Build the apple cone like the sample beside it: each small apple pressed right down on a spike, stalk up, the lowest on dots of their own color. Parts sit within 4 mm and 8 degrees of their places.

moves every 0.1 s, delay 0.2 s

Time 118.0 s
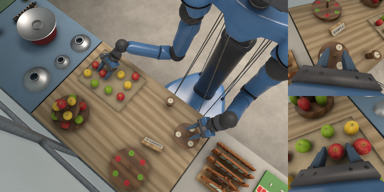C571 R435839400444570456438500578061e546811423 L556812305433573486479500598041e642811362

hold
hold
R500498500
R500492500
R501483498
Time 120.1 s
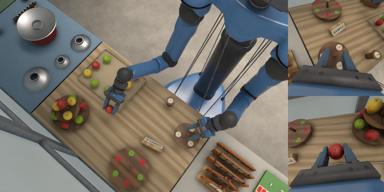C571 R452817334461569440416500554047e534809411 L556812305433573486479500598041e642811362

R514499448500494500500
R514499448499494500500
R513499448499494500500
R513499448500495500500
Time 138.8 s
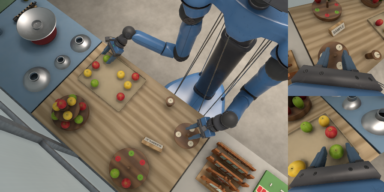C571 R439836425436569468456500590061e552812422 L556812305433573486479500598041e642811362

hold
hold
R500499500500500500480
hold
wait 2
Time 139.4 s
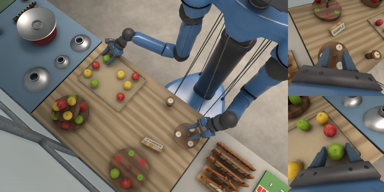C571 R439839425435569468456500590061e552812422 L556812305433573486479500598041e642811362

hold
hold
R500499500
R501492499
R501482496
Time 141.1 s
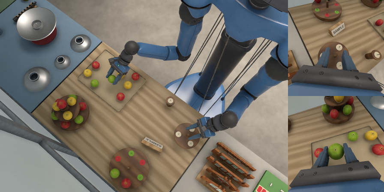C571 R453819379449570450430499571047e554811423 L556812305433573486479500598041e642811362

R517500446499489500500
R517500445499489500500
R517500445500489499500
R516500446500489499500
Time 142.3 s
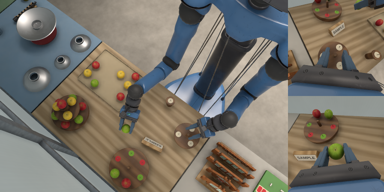C571 R475820308478570432405500531047e536808405 L556812305433573486479500598041e642811362

R517500446500489500500
R517500446500489500500
R516500447500490500500
R516501447499490500500
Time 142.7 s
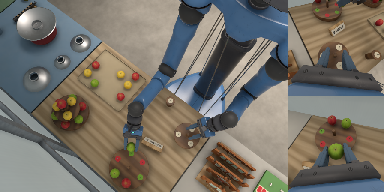C571 R483820284489570429401500514047e530803390 L556812305433573486479500598041e642811362

R516502449499490500500
R514503453500490500500
R510504465500493500500
R506504479500496500500
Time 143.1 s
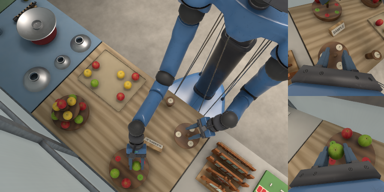C571 R490820261501570428400500499047e526793373 L556812305433573486479500598041e642811362

R502503491
R500501498500499500500
hold
hold
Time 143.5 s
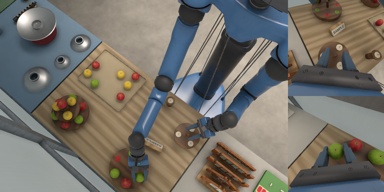C571 R494822250506570429400500491047e524785364 L556812305433573486479500598041e642811362

hold
hold
R500509501
R500517501
R500520501
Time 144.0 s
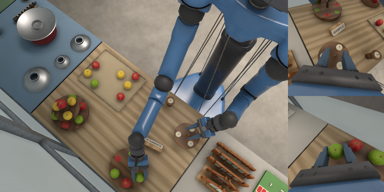C571 R494822250507570429400500491047e524785364 L556812305433573486479500598041e642811362

R500519500
R500519500
R500518499
R500517500
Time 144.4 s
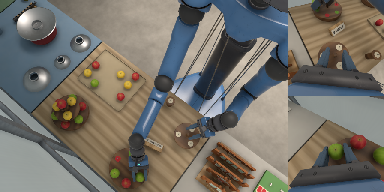C571 R494830250507570429400500491047e524785364 L556812305433573486479500598041e642811362

R499520500
R499517500
R499512500
R499505501
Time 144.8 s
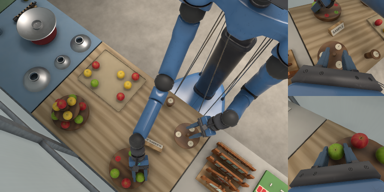C571 R494832250506568427400499491048e523784364 L556811307433573486479500598041e642811362

R499499501
R500498500
R500497500
hold
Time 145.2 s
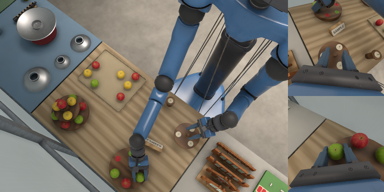C571 R494832250506569428400499491047e524785365 L556812305433573486479500598041e642811362

hold
R499499500
R499501500500500499514
hold
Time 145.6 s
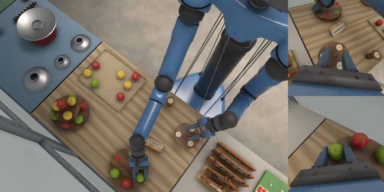C571 R494832250506570429400499491047e524785364 L556812305433573486479500598041e642811362

hold
hold
hold
hold
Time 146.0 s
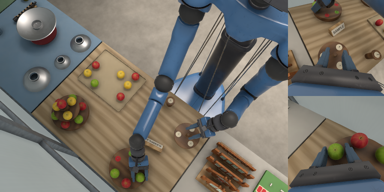C571 R494832250506570429400500491061e524785364 L556812305433573486479500598041e642811362

R501498501
R500492502
R499485506
R496477518500501500500
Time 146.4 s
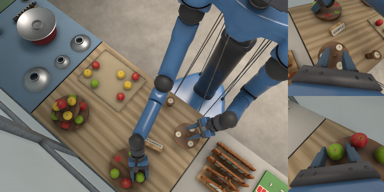C571 R494832250506570429400500491061e524785364 L556812305433573486479500598041e642811362

R492472532500502500500
R489476543500503500500
R488484549500504500500
R487492553501504500500
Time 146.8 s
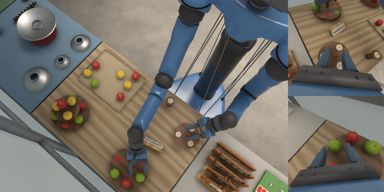C571 R491822260505570429400500493061e525790371 L556812305433573486479500598041e642811362

R486496554501504500500
R486498553501504500500
R487500553501504500500
R487501554501504499500
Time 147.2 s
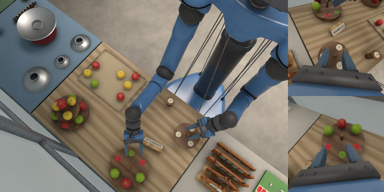C571 R485818283500570429400500500061e527800386 L556812305433573486479500598041e642811362

R486501554501504499500
R486501553501504500500
R486501553501504500500
R486500554501503500500
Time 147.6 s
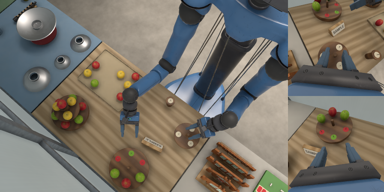C571 R479818307496571430400500506061e531806400 L556812305433573486479500598041e642811362

R486500554501503500500
R486502554501504500500
R487502553501504500500
R487504553501504500500
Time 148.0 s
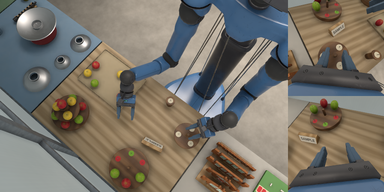C571 R473818330492572431401500511061e536810411 L556812305433573486479500598041e642811362

R486507553501504500500
R486512551501504500500
R488516545501504500500
R492518530501503500500
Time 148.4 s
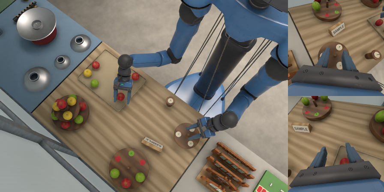C571 R467820353488572432402500517061e541811419 L556812305433573486479500598041e642811362

R496516515501502500500
R499510505
hold
hold
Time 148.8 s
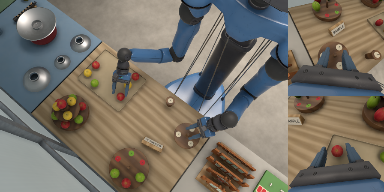C571 R464827365485573433402500521061e546811421 L556812305433573486479500598041e642811362

hold
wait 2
R499505499
R499511498
R499519496
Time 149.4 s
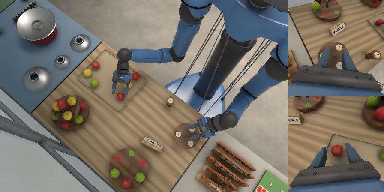C571 R464827364485573433402500521061e546811421 L556812305433573486479500598041e642811362

R499524495
R499521496
R500514497
hold
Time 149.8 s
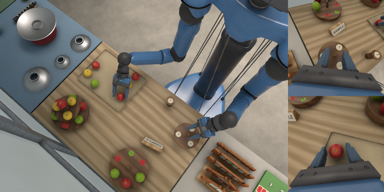C571 R464836363485573433402500521061e547811422 L556812305433573486479500598041e642811362

R500502500
R500500500
R500499500500500500480
hold
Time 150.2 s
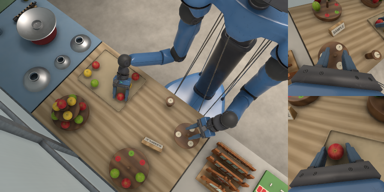C571 R464839362485573433402500521061e548811422 L556812305433573486479500598041e642811362

hold
hold
hold
hold
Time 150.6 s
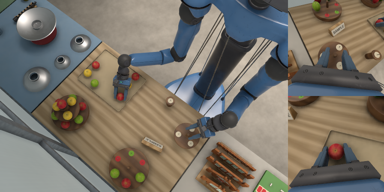C571 R464839362485573433402500521047e548811422 L556812305433573486479500598041e642811362

R500496500
R500489499
R502479494
R505469486500499500500
R509467475500498500500
